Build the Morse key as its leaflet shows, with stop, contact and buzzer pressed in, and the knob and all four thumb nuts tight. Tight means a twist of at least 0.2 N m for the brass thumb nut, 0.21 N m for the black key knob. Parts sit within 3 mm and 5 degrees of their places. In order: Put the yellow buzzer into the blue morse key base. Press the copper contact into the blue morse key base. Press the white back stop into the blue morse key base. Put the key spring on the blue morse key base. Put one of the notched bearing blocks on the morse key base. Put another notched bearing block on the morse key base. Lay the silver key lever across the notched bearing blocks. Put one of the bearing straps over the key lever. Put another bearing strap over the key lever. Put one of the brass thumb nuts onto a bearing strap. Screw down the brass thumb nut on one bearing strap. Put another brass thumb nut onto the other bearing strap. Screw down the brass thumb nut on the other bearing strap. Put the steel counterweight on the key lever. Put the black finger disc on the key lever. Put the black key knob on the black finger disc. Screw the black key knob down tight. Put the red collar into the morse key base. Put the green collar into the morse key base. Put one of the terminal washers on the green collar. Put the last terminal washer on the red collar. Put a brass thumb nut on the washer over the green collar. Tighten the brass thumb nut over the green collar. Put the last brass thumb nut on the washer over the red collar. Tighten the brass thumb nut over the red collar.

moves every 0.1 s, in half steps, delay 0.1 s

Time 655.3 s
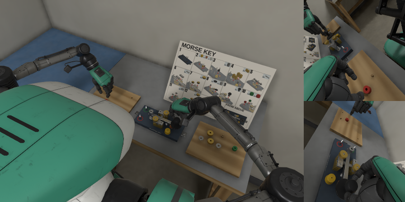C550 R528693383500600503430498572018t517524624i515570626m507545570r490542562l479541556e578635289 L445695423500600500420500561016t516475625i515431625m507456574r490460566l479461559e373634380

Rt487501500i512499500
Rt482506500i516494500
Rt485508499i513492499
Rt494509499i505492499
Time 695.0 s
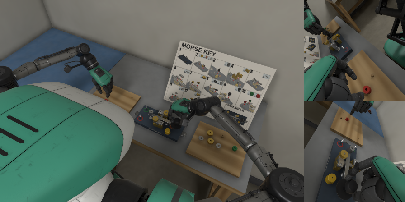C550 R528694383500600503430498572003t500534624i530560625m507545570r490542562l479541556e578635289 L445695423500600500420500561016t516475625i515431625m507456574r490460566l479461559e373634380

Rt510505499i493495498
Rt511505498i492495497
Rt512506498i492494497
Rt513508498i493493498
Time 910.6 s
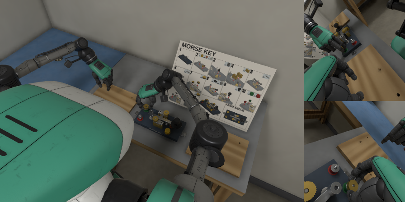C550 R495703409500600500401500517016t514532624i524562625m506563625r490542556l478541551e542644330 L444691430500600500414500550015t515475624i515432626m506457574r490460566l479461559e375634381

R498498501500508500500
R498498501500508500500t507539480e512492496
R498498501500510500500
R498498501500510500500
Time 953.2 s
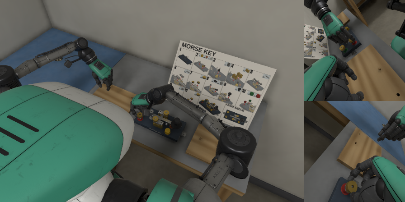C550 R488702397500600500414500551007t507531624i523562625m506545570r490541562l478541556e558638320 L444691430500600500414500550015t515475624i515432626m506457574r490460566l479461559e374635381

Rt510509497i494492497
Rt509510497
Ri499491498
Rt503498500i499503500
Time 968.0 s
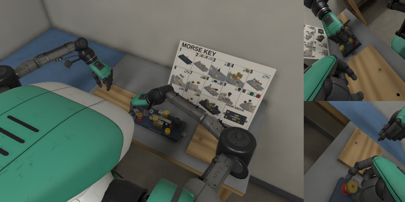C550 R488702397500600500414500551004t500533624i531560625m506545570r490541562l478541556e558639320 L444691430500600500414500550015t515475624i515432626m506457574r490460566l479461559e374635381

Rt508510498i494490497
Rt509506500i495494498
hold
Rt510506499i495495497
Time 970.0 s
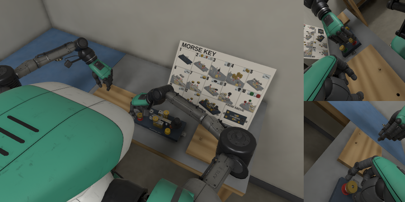C550 R488702397500600500414500551002t500534624i530558624m506545570r490541562l478541556e558639320 L444691430500600500414500550015t515475624i515432626m506457574r490460566l479461559e374635381

Rt509506500i495493499
Rt509506499
R500500500t510506499i495494497
Rt510506499i494495497
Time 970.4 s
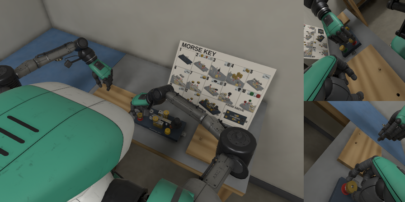C550 R488702397500600500414500551003t503533624i527559626m506545570r490541562l478541556e558639320 L444691430500600500414500550015t515475624i515432626m506457574r490460566l479461559e374635381

Rt511506498i493494497
Rt511507497i493494497
Rt511509497i494493497
Rt510510497i495492497
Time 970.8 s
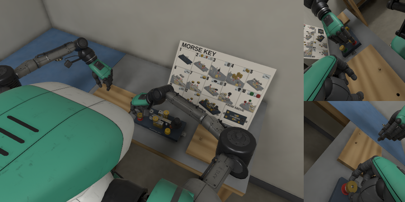C550 R488702397500600500414500551010t510529624i519563625m506545570r490541562l478541556e558639320 L444691430500600500414500550015t515475624i515432626m506457574r490460566l479461559e374635381

Rt509511497
Rt504500500i498501500
Rt502497499i499504500
Rt501496500i499505500
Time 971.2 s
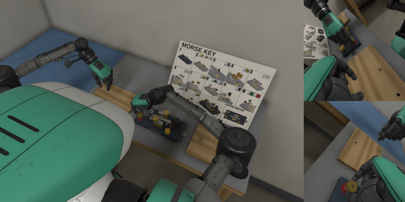C550 R488702397500600500414500551013t516527624i515565625m507545570r490541562l478541556e558639320 L444691430500600500414500550015t515475624i515432626m506457574r490460566l479461559e374635381

Rt497497500i502503500
Rt490500500i509500500
Rt485505500i514495500
Rt486508500i514493500
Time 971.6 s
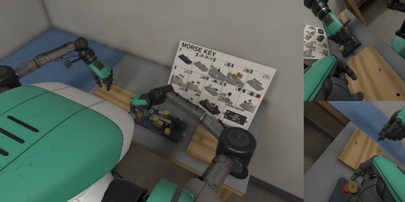C550 R488702397500600500414500551014t507526624i524567625m506545570r490541562l478541556e558639320 L444691430500600500414500550015t515475624i515432626m506457574r490460566l479461559e374635381

Rt493508500i507492500
Rt501509500i499492499
Rt507510499i494490498
Rt508510498i494491497
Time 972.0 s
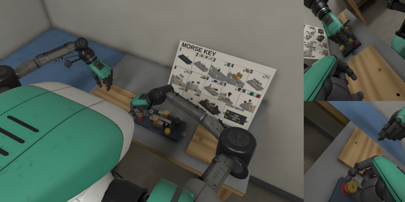C550 R488702397500600500414500551002t501535624i529558625m506545570r490541562l478541556e558639320 L444691430500600500414500550015t515475624i515432626m506457574r490460566l479461559e374635381

Rt509506499i496494498
Ri496494497
Rt510505499i495494497
Rt511506498i494494497
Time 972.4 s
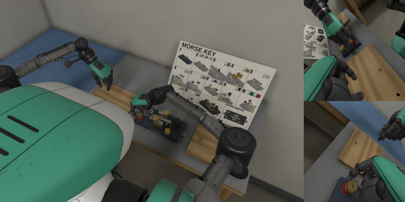C550 R488702397500600500414500551004t503533624i527560625m506545570r490541562l478541556e558639320 L444691430500600500414500550015t515475624i515432626m506457574r490460566l479461559e374635381

Rt511506498i493494497
Rt511508497i493493497
Rt510509497i494492497
Rt510510497
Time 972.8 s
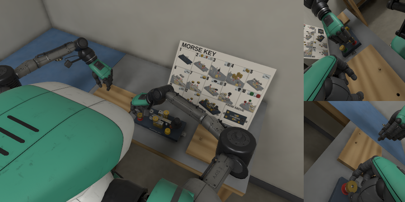C550 R488703397500600500414500551010t511529624i517563625m506545570r490541562l478541556e558639320 L444691430500600500414500550015t515475624i515432626m506457574r490460566l479461559e374635381

Ri499491498
Rt503498500i499503500
Rt502496500i499505500
Rt499496500i500504500
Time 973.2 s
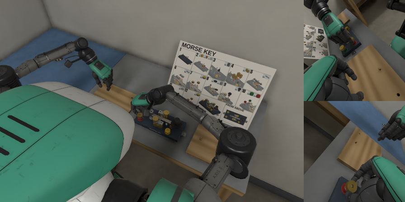C550 R488702397500600500414500551014t516526624i515566625m507545570r490541562l478541556e558639320 L444691430500600500414500550015t515475624i515432626m506457574r490460566l479461559e374635381

Rt493499500i506502500
Rt486503500i512498500
Rt485507500i515494500
Rt490508500i510492500
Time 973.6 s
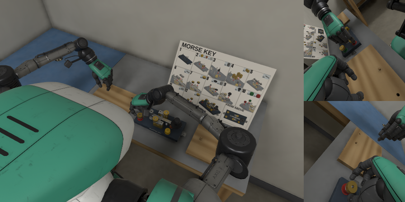C550 R488702397500600500414500551012t503528624i527566625m506545570r490541562l478541556e558639320 L444691430500600500414500550015t515475624i515432626m506457574r490460566l479461559e374635381

Rt498509499i502492499
Rt505510499i496490498
Rt508510499i494490498
Rt509506500i495493498
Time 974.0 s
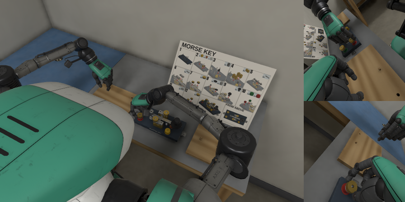C550 R488702397500600500414500551001t501535624i529558625m506545570r490541562l478541556e558639320 L444691430500600500414500550015t515475624i515432626m506457574r490460566l479461559e374635381

Ri495494498
Rt510505499i495494497
Rt510506498i494494497
Rt511506498i494494497
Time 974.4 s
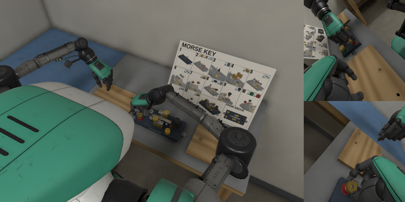C550 R488702397500600500414500551005t504532624i525560625m506545570r490541562l478541556e558639320 L444691430500600500414500550015t515475624i515432626m506457574r490460566l479461559e374635381

Rt512507497i494493497
Rt511509497i494493497
Rt510510497i495492497
Rt508511497
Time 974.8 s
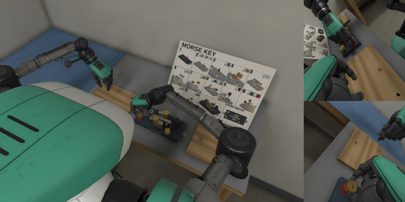C550 R488703397500600500414500551010t513529624i517564625m506545570r490541562l478541556e558639320 L444691430500600500414500550015t515475624i515432626m506457574r490460566l479461559e374635381

Rt504500500i499501500
Rt502496500i499504500
Ri499505500
Rt496498500i503503500
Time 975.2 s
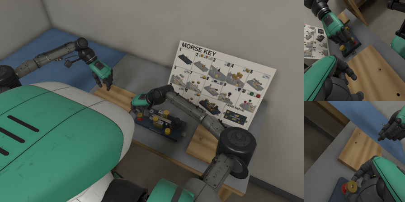C550 R488702397500600500414500551015t516526624i515567625m507545570r490541562l478541556e558639320 L444691430500600500414500550015t515475624i515432626m506457574r490460566l479461559e374635381

Rt489501500i510499500
Rt484505500i514495500
Rt486507500i513493500
Rt495508499i506492499
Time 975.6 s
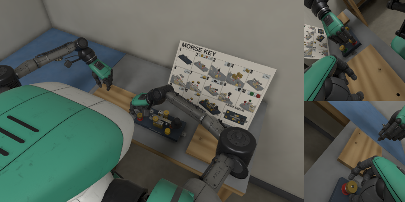C550 R488702397500600500414500551010t500529625i529564625m506545570r490541562l478541556e558639320 L444691430500600500414500550015t515475624i515432626m506457574r490460566l479461559e374635381

Rt503510499i498491498
Rt508511499i494490498
Rt509507500
Ri496494498
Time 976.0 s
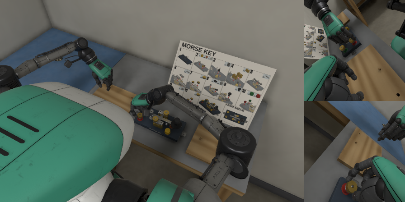C550 R488702397500600500414500551001t501535624i528558625m506545570r490541562l478541556e558639320 L444691430500600500414500550015t515475624i515432626m506457574r490460566l479461559e374635381

Rt509506499i495494498
Rt510506498i494494497
Rt511506498i494494497
Rt512507498i494494497
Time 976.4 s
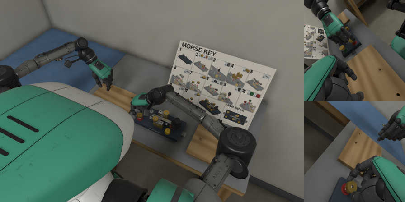C550 R488702397500600500414500551006t505531624i524561625m506545570r490541562l478541556e558639320 L444691430500600500414500550015t515475624i515432626m506457574r490460566l479461559e374635381

Rt511508497i494493497
Rt510509497i494492497
Rt509510497
Rt505500500i498501500
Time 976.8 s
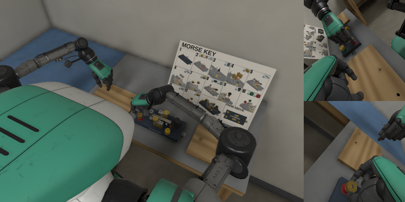C550 R488702397500600500414500551010t514528624i516563625m506545570r490541562l478541556e558639320 L444691430500600500414500550015t515475624i515432626m506457574r490460566l479461559e374635381

Rt503498499i499503500
Rt502496499i499505500
Rt498497500i501504500
R500500500t491499500i507501500
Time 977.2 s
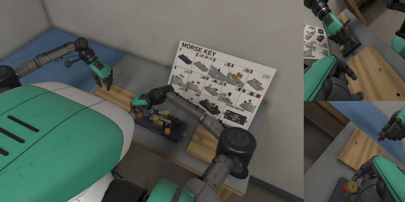C550 R488702397500600500414500551016t516525624i515568625m507545570r490541562l478541556e558639320 L444691430500600500414500550015t515475624i515432626m506457574r490460566l479461559e374635381

Rt485504500i513496500
Rt485508500i514493500
Rt492508500i509492500
Rt500509500i501492499
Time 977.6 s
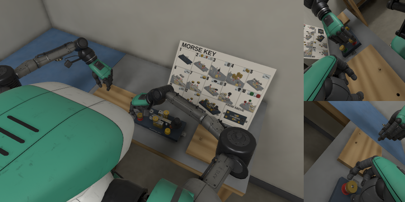C550 R488703397500600500414500551007t499531624i531562625m506545570r490541562l478541556e558639320 L444691430500600500414500550015t515475624i515432626m506457574r490460566l479461559e374635381

Rt506510499i495490498
Rt508510499i494490497
Rt509506500i495494498
hold
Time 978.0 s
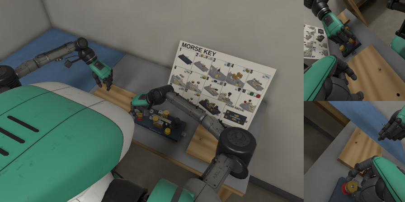C550 R488703397500600500414500551001t501535624i528558625m506545570r490541562l478541556e558639320 L444691430500600500414500550015t515475624i515432626m506457574r490460566l479461559e374635381

Rt510505499i495495498
Rt510506498i494494497
Rt511506498i493494497
Rt511508497i493493497
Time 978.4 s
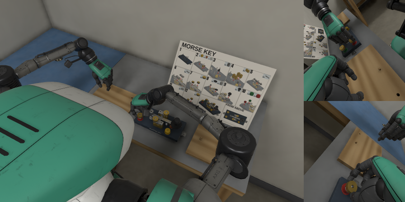C550 R488703397500600500414500551007t506531624i523562625m506545570r490541562l478541556e558639320 L444691430500600500414500550015t515475624i515432626m506457574r490460566l479461559e374635381

Rt511509497i494492497
Rt510510497
hold
Rt503499500i499502500
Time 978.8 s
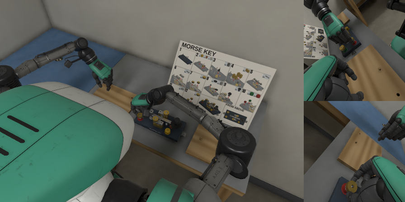C550 R488703397500600500414500551010t515528624i516563625m506545570r490541562l478541556e558639320 L444691430500600500414500550015t515475624i515432626m506457574r490460566l479461559e374635381

Rt502496500i499505500
Rt500496500i499505500
Rt495498500i505503500
Rt488502500i511498500
